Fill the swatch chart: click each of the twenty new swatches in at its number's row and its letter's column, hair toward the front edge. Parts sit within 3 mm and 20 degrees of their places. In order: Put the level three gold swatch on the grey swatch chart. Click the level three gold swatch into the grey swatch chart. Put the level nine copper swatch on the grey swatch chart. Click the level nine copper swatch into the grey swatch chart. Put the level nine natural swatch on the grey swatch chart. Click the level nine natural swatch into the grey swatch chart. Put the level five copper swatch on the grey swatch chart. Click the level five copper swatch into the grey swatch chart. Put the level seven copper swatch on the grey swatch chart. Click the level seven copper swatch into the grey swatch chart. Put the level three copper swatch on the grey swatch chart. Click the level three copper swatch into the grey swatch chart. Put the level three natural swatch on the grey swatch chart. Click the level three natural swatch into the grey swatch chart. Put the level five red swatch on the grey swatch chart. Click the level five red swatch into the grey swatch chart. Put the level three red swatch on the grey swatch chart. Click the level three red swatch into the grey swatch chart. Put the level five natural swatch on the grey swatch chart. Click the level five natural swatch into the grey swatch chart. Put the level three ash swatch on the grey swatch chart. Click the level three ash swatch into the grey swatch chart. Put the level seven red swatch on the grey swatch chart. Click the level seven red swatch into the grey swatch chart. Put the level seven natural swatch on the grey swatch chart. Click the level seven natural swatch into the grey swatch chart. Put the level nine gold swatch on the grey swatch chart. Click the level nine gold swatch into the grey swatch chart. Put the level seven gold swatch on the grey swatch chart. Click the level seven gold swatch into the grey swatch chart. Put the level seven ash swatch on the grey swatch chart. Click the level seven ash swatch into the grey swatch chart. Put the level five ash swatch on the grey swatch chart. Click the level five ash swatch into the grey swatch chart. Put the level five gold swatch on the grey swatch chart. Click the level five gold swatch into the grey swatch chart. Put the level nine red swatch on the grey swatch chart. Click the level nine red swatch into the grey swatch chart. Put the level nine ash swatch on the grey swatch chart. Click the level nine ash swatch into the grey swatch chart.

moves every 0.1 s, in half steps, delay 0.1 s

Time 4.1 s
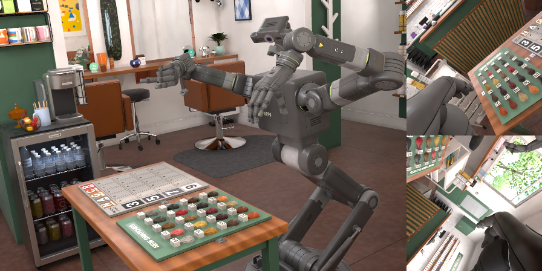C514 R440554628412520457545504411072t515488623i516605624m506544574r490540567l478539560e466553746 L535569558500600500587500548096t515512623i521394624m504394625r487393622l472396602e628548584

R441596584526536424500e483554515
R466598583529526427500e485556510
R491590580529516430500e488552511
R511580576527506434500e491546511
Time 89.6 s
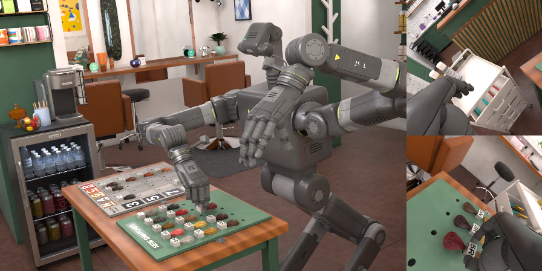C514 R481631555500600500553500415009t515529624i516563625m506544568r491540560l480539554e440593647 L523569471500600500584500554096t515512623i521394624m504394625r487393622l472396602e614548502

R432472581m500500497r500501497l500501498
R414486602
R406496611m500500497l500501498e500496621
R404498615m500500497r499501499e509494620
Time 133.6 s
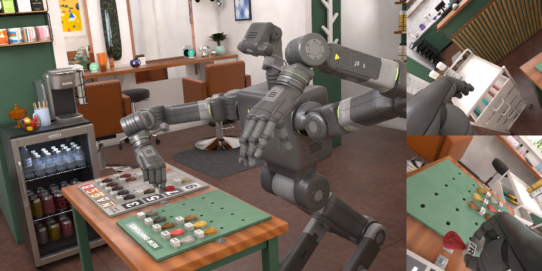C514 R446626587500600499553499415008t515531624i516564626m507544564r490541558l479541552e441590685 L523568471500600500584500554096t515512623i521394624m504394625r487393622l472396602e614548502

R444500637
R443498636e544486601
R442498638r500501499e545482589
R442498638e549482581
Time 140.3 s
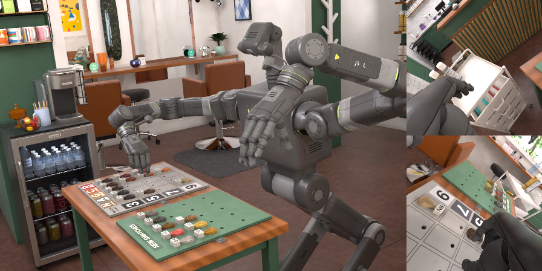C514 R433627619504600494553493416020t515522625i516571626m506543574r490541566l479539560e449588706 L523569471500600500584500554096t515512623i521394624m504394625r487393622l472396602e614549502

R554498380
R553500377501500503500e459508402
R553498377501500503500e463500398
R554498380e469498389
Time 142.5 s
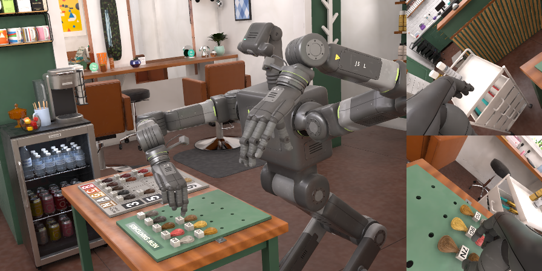C514 R466629544500600500553500415020t515522625i516571626m506543574r490541566l479539560e441588640 L523569471500600500584500554096t515512623i521394624m504394625r487393622l472396602e614548502

hold
hold
R503514503
R503528503t500504500i499496500
R503534503t500507500i499494500
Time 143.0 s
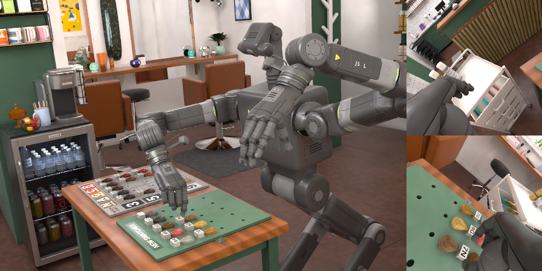C514 R466631545500600500553500415020t515522625i516571626m506543574r490541566l479539560e441590640 L523569471500600500584500554096t515512623i521394624m504394625r487393622l472396602e614548502

R501526503
R501516503t500506500i500493500
R499508502t500505500i501493500
Rt500501499i500497499
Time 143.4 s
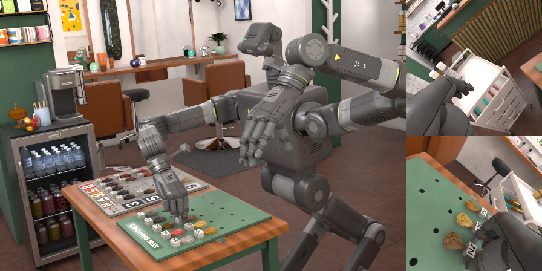C514 R466636545500600500553500415010t515529625i515565626m506543574r490541566l479539560e441592641 L523569471500600500584500554096t515512623i521394624m504394625r487393622l472396602e614548502

R501500503t500507497i501492497m500500499r500500499l500500499
R501498503t501514495i502486495m500500497r500500497l500500497
R501496503t502519494i503483494l501500497
R499488502m500500497r500500497
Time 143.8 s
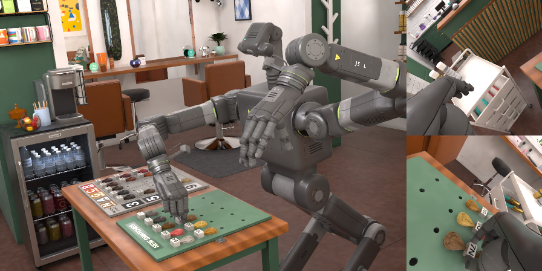C514 R466636545500600500553500415009t515530624i515563625m506543572r490541564l478539558e441592641 L523569471500600500584500554096t515512623i521394624m504394625r487393622l472396602e614548502

R499482502m500500497r500500497l501501497
R499474502t502517495m500500497
R499468506m500500497r500500497
R495460526m500500497r500500497l500500498
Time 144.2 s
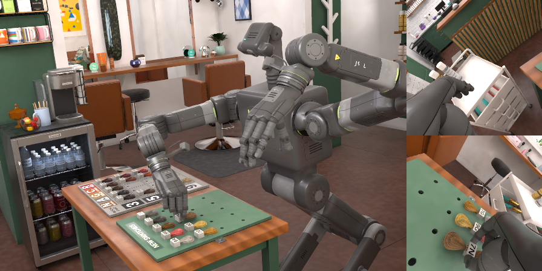C514 R466633545500600500553500415008t515530624i516563625m506544569r490541561l479540555e441590640 L523569471500600500584500554096t515512623i521394624m504394625r487393622l472396602e614548502

R485458552
R473468589m500500497r500501497l500500498e483484582
R464482613e484490607
R460494627m500500497l500501498e491498621
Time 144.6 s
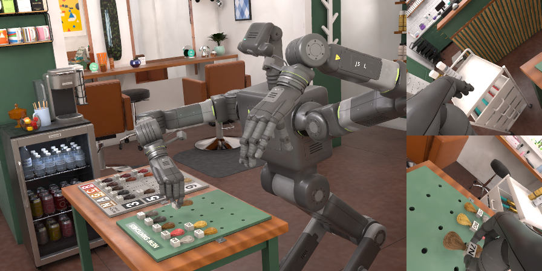C514 R462626557500600499553500415009t515530624i516563625m506544566r490541558l479540553e438587656 L523569471500600500584500554096t515512623i521394624m504394625r487393622l472396602e614548502

R460498627m500501498r499501499e501504619
R460500627e511504621
R462500628e520500616
R461500629e529498621
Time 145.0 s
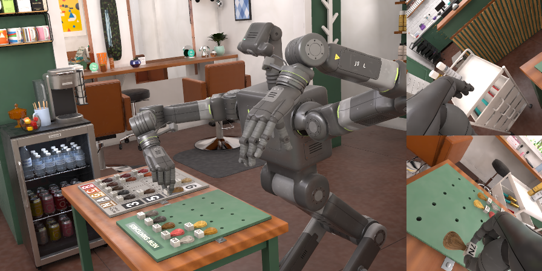C514 R454626582500600499553500415009t515530624i516563625m506544563r490542557l478541551e439588681 L523569471500600500584500554096t515512623i521394624m504394625r487393622l472396602e614548502

R460498627e537496613
R464502613e539494599
R470508596
R480518568
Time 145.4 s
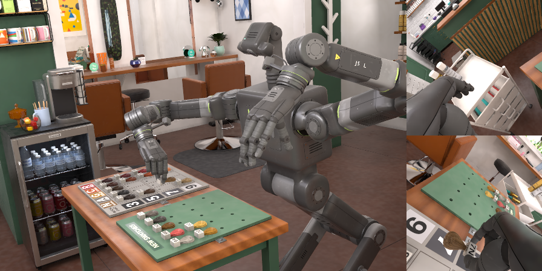C514 R447626606500600499553499415009t515530624i516563625m506545563r490542557l478541551e447587702 L523569471500600500584500554096t515512623i521394624m504394625r487393622l472396602e614549502

R488522541
R494516519
hold
hold
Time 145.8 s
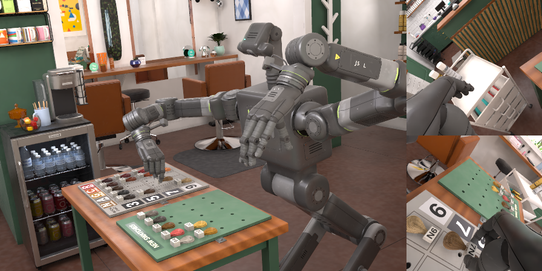C514 R444630613500600499553500415009t515530624i516563625m506545563r490542557l478541551e450588706 L523568471500600500584500554096t515512623i521394624m504394625r487393622l472396602e614549502

hold
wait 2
R501500498
hold
hold
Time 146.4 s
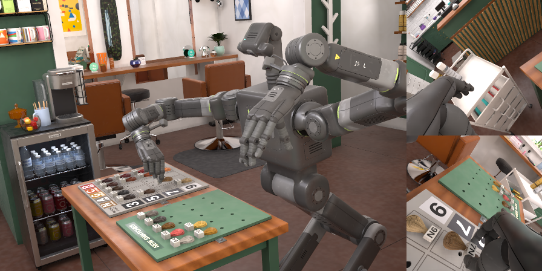C514 R444630613500600500553500415009t515530624i516563625m506545563r490542557l478541551e449588705 L523568471500600500584500554096t515512623i521394624m504394625r487393622l472396602e614549502

hold
R502506505
R504514511t503517495r500501499l500501500
R502518510
R500516504
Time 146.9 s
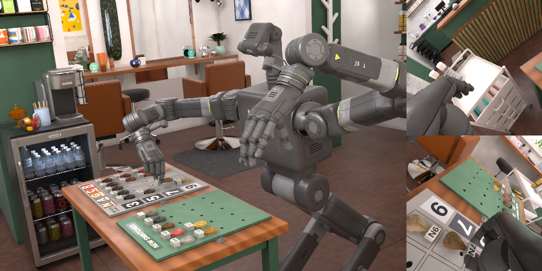C514 R445632614500600500553500415009t515530624i516563625m506545563r490543556l478542551e450588707 L523569471500600500584500554096t515512623i521394624m504394625r487393622l472396602e614549502

R499514502
R499512502
R499510502
R499508502
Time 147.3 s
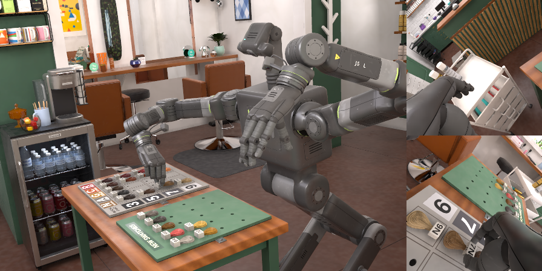C514 R444635614500600500553500415009t516530624i516563625m506545563r490543556l478542551e450589707 L523569471500600500584500554096t515512623i521394624m504394625r487393622l472396602e614549502

hold
hold
R502500501
hold
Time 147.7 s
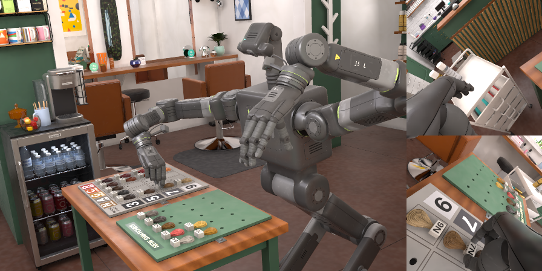C514 R444636614500600500553500415009t516530624i515563625m506545563r490543556l478542551e450589707 L523569471500600500584500554096t515512623i521394624m504394625r487393622l472396602e614549502

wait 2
Rt501513496i501488496
R501500503t500504499i500496499
Rt500499500i500501500
Ri500501500
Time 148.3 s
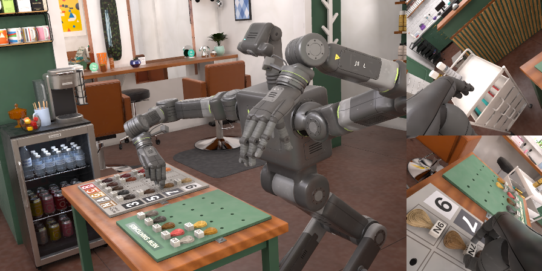C514 R444636614500600500553500415010t515530624i515564625m506545563r490543556l478542551e450589707 L523569471500600500584500554096t515512623i521394624m504394625r487393622l472396602e614549502

R500498500t500498500i500501500
R500494500t500498500i500502500
R498486499496500498500t500494500i500505500m500500502r500499501l500499501
R499478497494500495500i500505500m500499505r500499502l500500503
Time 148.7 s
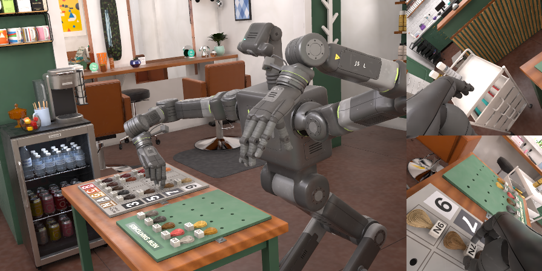C514 R445635614500600499553499415015t515526624i515567625m506545563r490543556l478542551e450589707 L523569471500600500584500554096t515512623i521394624m504394625r487393622l472396602e614549502

R505476489492500494500m500500506r500498506l500499504
R511478481492500494500m500500506r500499504l501497504
R512486474492500494500m500500503r500498504l501498505
R511496476493500497500m500500502r500498503l500500503
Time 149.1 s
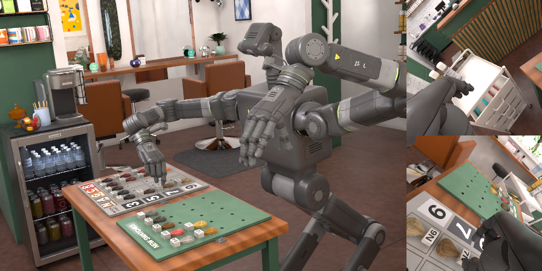C514 R446631610504600493553492415020t515522624i515571625m506544570r490541561l478539556e450590706 L523568471500600500584500554096t515512623i521394624m504394625r487393622l472396602e614549502

R507510484495500498500m500500502r500499503l500501503
R505520494m500500502l501500502
R501526498m500500502r500500502l501500501
R501534503m500500502r500500502l501499501
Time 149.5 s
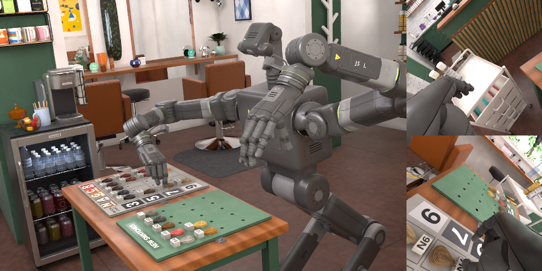C514 R447633608505599491553490416020t516522624i515571625m506544572r490539564l479540559e449591705 L523568471500600500584500554096t515512623i521394624m504394625r487393622l472396602e614548502

R501536503t499500501m500500502r500501501
Rr500501501
hold
Rt499499502
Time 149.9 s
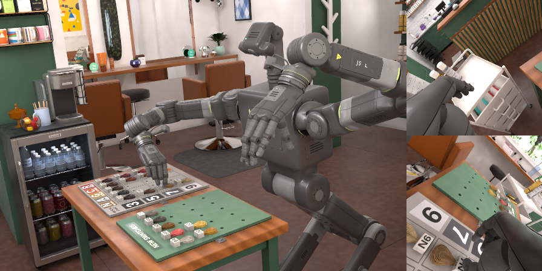C514 R447633608504600492553491415019t515523623i515571625m506544574r490540566l479539560e449591705 L523568471500600500584500554096t515512623i521394624m504394625r487393622l472396602e614549502

hold
R502520501t499498502
R502496501
R502478496e498486499
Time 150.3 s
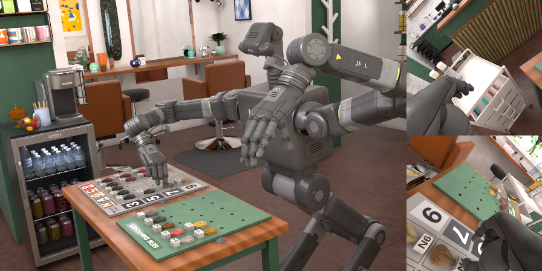C514 R447633608504600493553492416020t515523625i515571625m506544574r490540566l479539560e449591704 L523569471500600500584500554096t515512623i521394624m504394625r487393622l472396602e614549502

R503466488e495488491
R511468470498500499500t500500499e486492474
R524480443502500501500e473500448
R533490412t500501499e462502419
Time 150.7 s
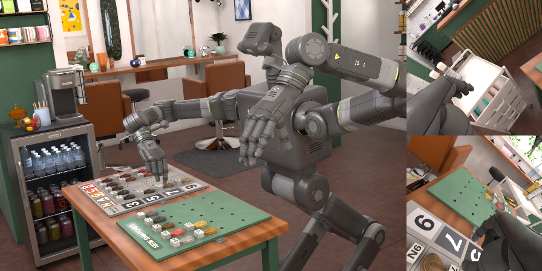C514 R449627602505600492553491416021t515522625i515571625m506544574r490540566l479539560e446589699 L523568471500600500584500554096t515512623i521394624m504394625r487393622l472396602e614549502

R538496388503500503500e459502396
R543500377503500503500e462500380
R544498373503500503500
R545498376504500502500
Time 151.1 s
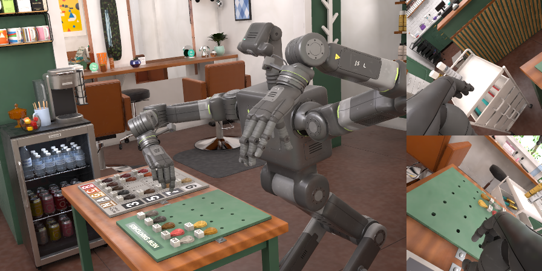C514 R457627578503600495553494416020t515522624i515571625m506544574r490540566l479539560e439589676 L523569471500600500584500554096t515512623i521394624m504394625r487393622l472396602e614549502

R545498376503500503500
R546498374503500503500e503488363
R546498374503500503500e515486366
R542498383503502503500e524486375
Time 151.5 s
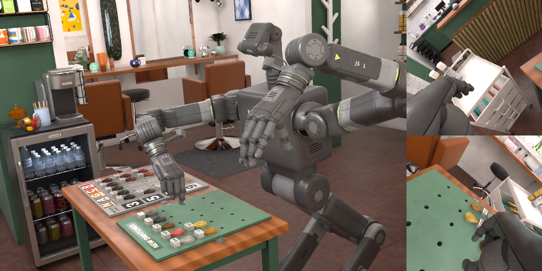C514 R467627552502600499554498416020t515522624i515571625m506544574r490540566l479539560e439588648 L523569471500600500584500554096t515512623i521394624m504394625r487393622l472396602e614548502

R537500398e529490388
R530506419501500503500
R520512446
R510510467
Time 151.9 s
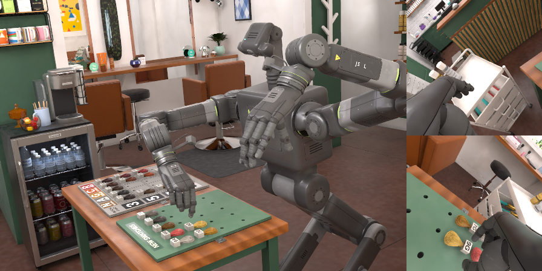C514 R473629535500600501553500416020t515522624i515571625m506544574r490540566l479539560e444587630 L523569471500600500584500554096t515512623i521394624m504394625r487393622l472396602e614548502

hold
R500500500
hold
hold
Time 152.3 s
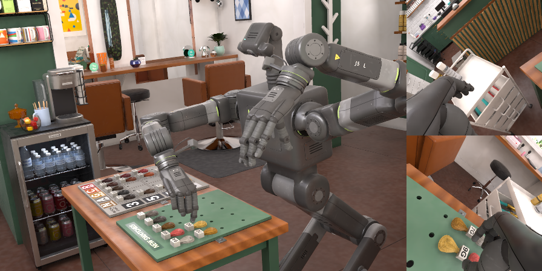C514 R473629533500600500553500415020t515522624i515571625m506544574r490540566l479539560e445587628 L523569471500600500584500554096t515512623i521394624m504394625r487393622l472396602e614548502

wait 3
R500496504
hold
hold
R501498503
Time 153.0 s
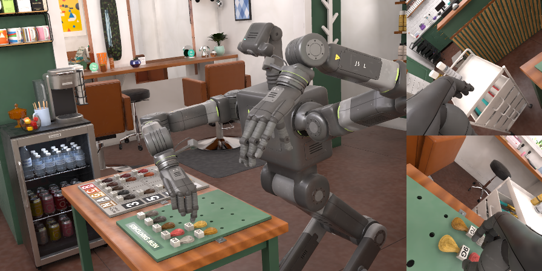C514 R473629533500600500553500415020t515522624i515571625m506544574r490540566l479539560e445587629 L523569471500600500584500554096t515512623i521394624m504394625r487393622l472396602e614548502

hold
R501500503
R501514503
R501528503t500503500i500497500
R501532503t500505500i500495500
R501526503i500495500
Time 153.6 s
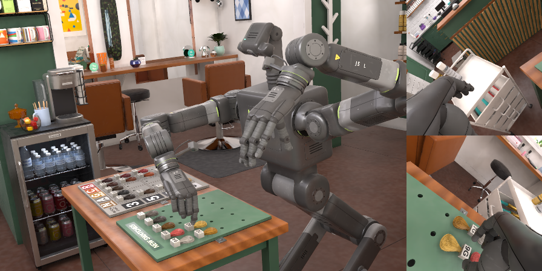C514 R473633533500600500553500415019t515523624i515570625m506544574r490540566l479539560e445590629 L523569471500600500584500554096t515512623i521394624m504394625r487393622l472396602e614548502

R501516503t500505500i500495500
R501508503t500504500i500495500
R501502503t500504500i500495500
Rt500501500i500498500
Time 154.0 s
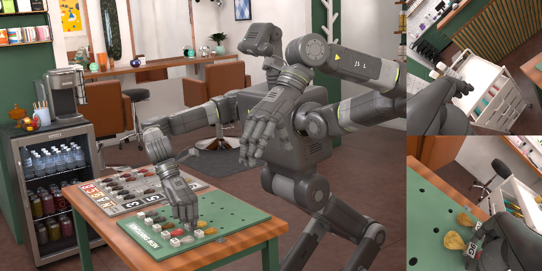C514 R473636533500600500553500415011t515528625i515565626m506544574r490540566l479539560e445591629 L523569471500600500584500554096t515512623i521394624m504394625r487393622l472396602e614548502

R501498503t501507498i501492498m500500499r500500499l500500499
R501494503t501513496i502486495m500500497r500500497l500500497
R499490502t502517495i503483494l501500497
R499482502m500500497r500500497
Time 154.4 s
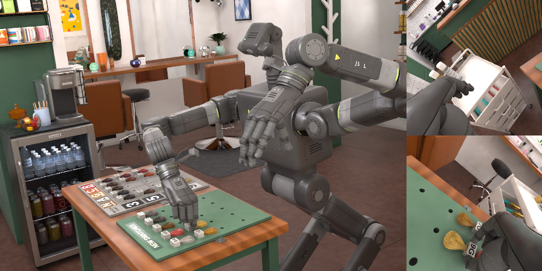C514 R473636533500600500553500415009t515529624i515563625m507544572r490540564l479539557e445591629 L523569471500600500584500554096t515512623i521394624m504394625r487393622l472396602e614548502

R501474503t502518495i503484495m500500497r500500497l501501497
R501466507m500500497
R494458528m500500497r500500497e488472521
R485456557m500500497r500500497l500500498
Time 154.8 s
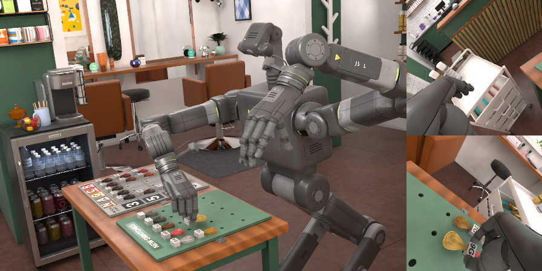C514 R473630535500600500553500416009t515530624i516563625m507544568r490540561l479540555e444588630 L523569471500600500584500554096t515512623i521394624m504394625r487393622l472396602e614548502

R475470594
R472486621i502483494m500500497r500501497l500500498
R468494635e474500626
R468496635
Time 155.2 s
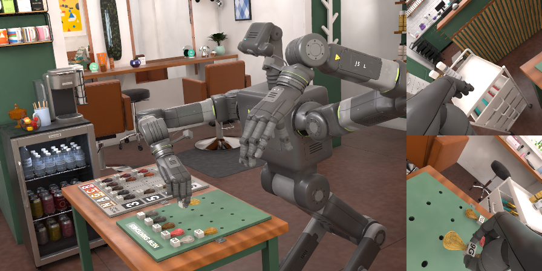C514 R468626556500600499553499415009t515530624i516563625m507544565r490541557l479540552e438586651 L523569471500600500584500554096t515512623i521394624m504394625r487393622l472396602e614548502

R469498635m500501498r499501499l500501499
R469500635
R468500635e517498633
R468500635r500502499l500501499
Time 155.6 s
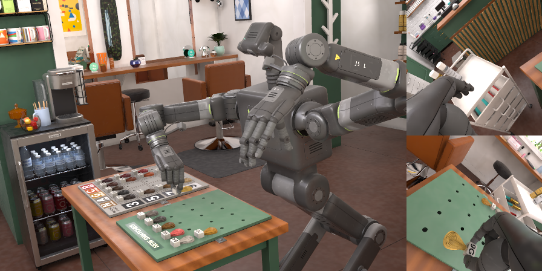C514 R461626583500600499553499415009t515530624i516563625m507545563r490541557l478541552e439587679 L523569471500600500584500554096t515512623i521394624m504394625r487393622l472396602e614548502

R468498635
R468498635
R467498636
R468500635
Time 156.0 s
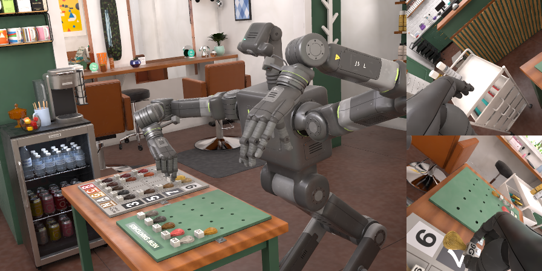C514 R455626610500600499553499415009t515530624i516563625m507545563r490543556l478542551e449586705 L523569471500600500584500554096t515512623i521394624m504394625r487393622l472396602e614549502

R468500635
R467500632
R471502618
R474508602
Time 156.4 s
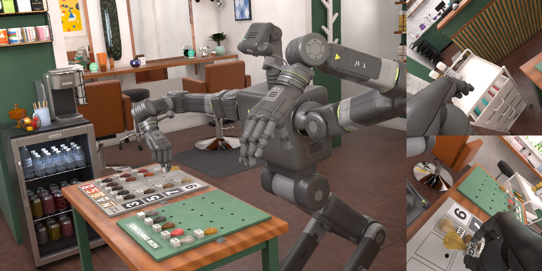C514 R448626635500600499553499415009t515530624i516563625m507545563r490543556l478542551e464583724 L523568471500600500584500554096t515512623i521394624m504394625r487393622l472396602e614549502

R480518572
R489522543
R494516519
R498506505502500501500
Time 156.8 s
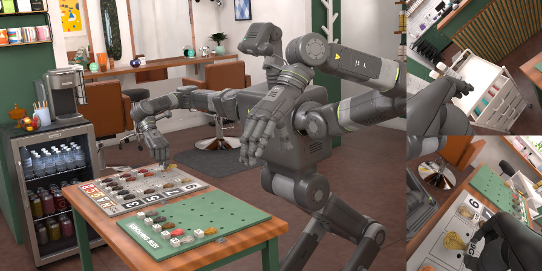C514 R446630646500600499553499415009t515530624i516563625m507545563r490543556l478542551e471581729 L523568471500600500584500554096t515512623i521394624m504394625r487393622l472396602e614549502

hold
hold
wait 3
R499500497
hold
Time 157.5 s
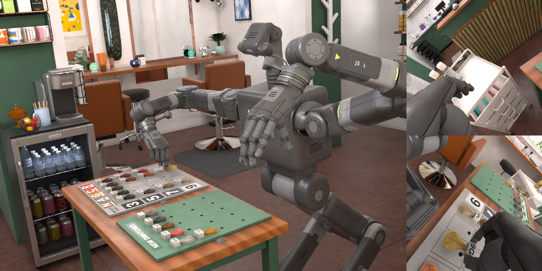C514 R446630646500600500553500415009t515530624i516563625m507545563r490543556l478542551e470581729 L523568471500600500584500554096t515512623i521394624m504394625r487393622l472396602e614549502

hold
hold
R500508504
R500516509
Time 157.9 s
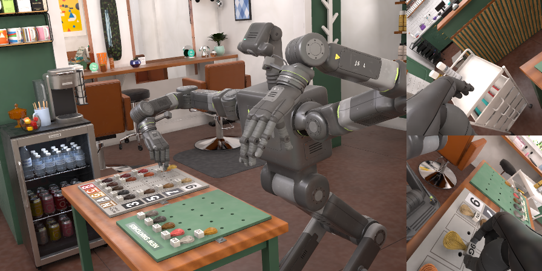C514 R446630646500600500553500415009t515530624i516563625m507545563r490543556l478542551e470581729 L523568471500600500584500554096t515512623i521394624m504394625r487393622l472396602e614549502

R501518507
R501516503
R500514500
R500512500
